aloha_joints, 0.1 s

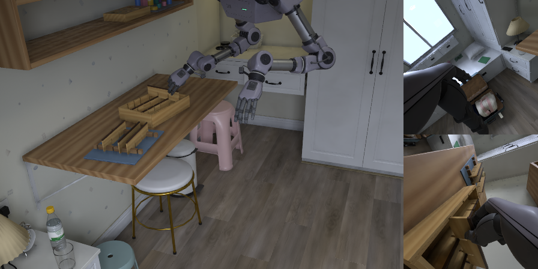R joints -39 -1 114 -16 -26 -33, 286 -320 986, 30 -53 -79, 87 50 0, 0, tips 15 40 124, 21 54 126, 5 54 125, -11 40 60, -27 36 54. L joints -34 20 134 -10 -69 49, 306 367 1100, 7 -2 -100, -86 -51 -5, 96, tips 15 12 123, 26 -105 124, 5 -106 125, -16 -106 122, -40 -102 103. Torso joints 707. Base. Camera 1187 1591 1757, -44 -78 -44, -86 51 -4
[-0.598, 0.355, 2.346, -0.182, -1.196, 0.863, 1.00, 0.015, 0.012, 0.123, 0.026, -0.105, 0.124, 0.005, -0.106, 0.125, -0.016, -0.106, 0.122, -0.040, -0.102, 0.103, -0.677, -0.015, 1.992, -0.277, -0.454, -0.574, 0.00, 0.015, 0.040, 0.124, 0.021, 0.054, 0.126, 0.005, 0.054, 0.125, -0.011, 0.040, 0.060, -0.027, 0.036, 0.054, 0.707, 0.000, 0.000, 0.000]

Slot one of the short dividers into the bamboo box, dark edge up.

[-0.597, 0.355, 2.346, -0.182, -1.196, 0.863, 1.00, 0.015, 0.012, 0.123, 0.026, -0.105, 0.124, 0.005, -0.106, 0.125, -0.016, -0.106, 0.122, -0.040, -0.102, 0.103, -0.654, -0.009, 1.891, -0.330, -0.380, -0.510, 0.00, 0.021, 0.074, 0.106, 0.019, 0.035, 0.117, 0.005, 0.039, 0.116, -0.011, 0.040, 0.060, -0.027, 0.036, 0.054, 0.707, 0.000, 0.000, 0.000]
